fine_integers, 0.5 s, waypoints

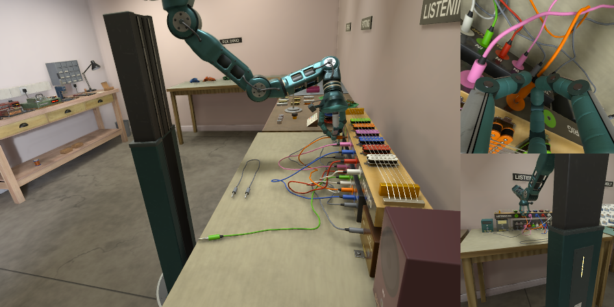R 583 -35 158, 3 0 -100, 3 100 0, 6, tips 0 -18 153, 5 3 148, -9 5 149. Base. Camera 345 -1006 505, -14 91 -38, 99 11 -10
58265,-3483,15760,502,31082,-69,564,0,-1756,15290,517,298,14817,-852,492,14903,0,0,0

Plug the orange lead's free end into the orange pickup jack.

58691,-3533,15803,533,30968,-92,0,0,400,14164,-956,-571,13714,852,-464,13650,24,0,3
